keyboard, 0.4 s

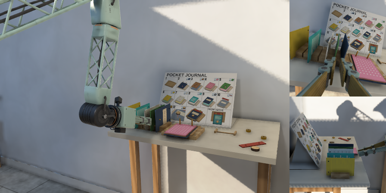R -10 346 1139, 54 34 77, 84 -11 -54, 13. Base. Camera 423, -1 19 98, 100 4 0

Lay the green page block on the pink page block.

> a5 r2 w5 i3 j4
